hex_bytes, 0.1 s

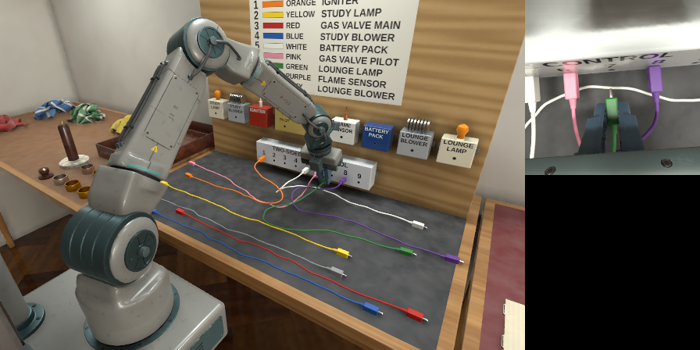R 178 465 869, 21 93 30, 82 0 -57, 12. Base. Camera 528, -1 46 89, 100 3 0

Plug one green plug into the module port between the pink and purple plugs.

84D81181A800800800FFF800800800
